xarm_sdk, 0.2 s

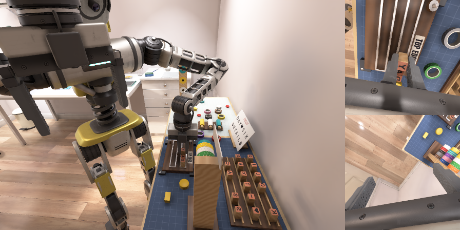R 387 -115 410, 0 0 -100, 0 100 0, 110. L 281 181 65, 0 0 -100, 71 70 0, 17. Base. Camera 650 -143 526, -69 52 -51, 63 78 -5
right.set_servo_cartesian([387.0, -115.3, 410.2, 180.0, 0.0, 180.0])
right.set_gripper_position(850)
left.set_servo_cartesian([281.3, 181.1, 65.5, 180.0, 0.1, 134.6])
left.set_gripper_position(130)
base.move(0.0, 0.0, 0.0)

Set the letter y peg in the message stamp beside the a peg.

left.set_servo_cartesian([282.1, 181.5, 66.4, 179.9, 0.1, 134.6])
left.set_gripper_position(0)
base.move(-0.1, -0.1, 0.0)
